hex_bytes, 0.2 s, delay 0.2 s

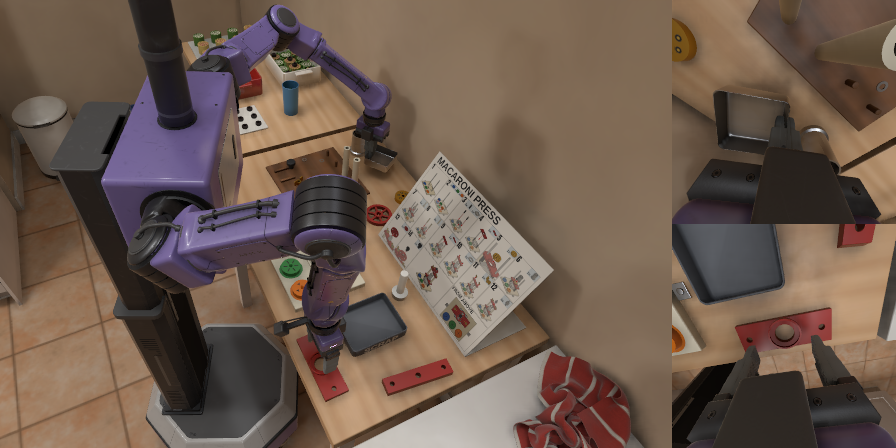R 16 977 508, 0 100 0, 43 0 -90, 75. L 158 985 1217, 1 100 0, -86 1 52, 2. Base. Camera 1825, 4 74 67, 100 -5 0

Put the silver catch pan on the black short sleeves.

8008008008008008003498917CB5BB7F08077A7FFF800800800
